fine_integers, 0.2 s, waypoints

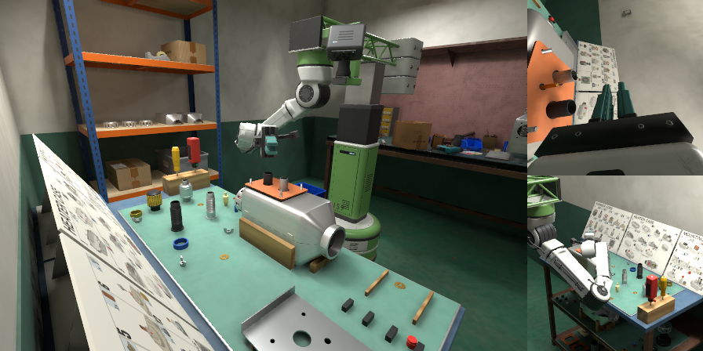R 721 169 271, 63 78 0, 0 0 100, 13. Base. Camera 1200 651 407, -65 -70 -30, -74 68 2
72100,16868,27093,6496,18248,18282,1326,0,0,0

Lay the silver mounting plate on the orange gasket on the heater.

72094,16886,27087,6489,18253,18280,1326,2920,1078,-1
